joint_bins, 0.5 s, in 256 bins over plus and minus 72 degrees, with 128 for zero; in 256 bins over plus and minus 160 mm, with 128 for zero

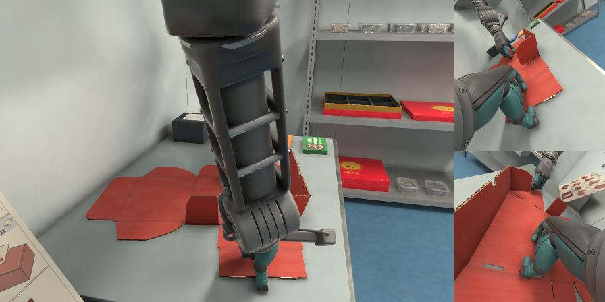R joints 5 37 -94 86 -30 -15 45, 76 -68 856, 0 1 -100, 24 97 1, 25, tips 17 19 106, 16 74 107, 6 44 74, -10 40 66. L joints 25 51 -123 80 41 22 -26, 60 247 857, 1 -11 -99, 1 99 -11, 27, tips 16 -18 106, 16 -76 108, 6 -44 75, -10 -40 66. Torso joints 709. Base. Camera 106 733 1254, 2 -94 -35, -100 -2 0

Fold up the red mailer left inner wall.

128 128 128 128 128 128 128 80 128 128 128 128 128 128 128 128 128 128 128 128 128 131 129 133 128 125 126 74 128 129 129 128 128 128 128 128 128 128 128 128 128 128 128 128
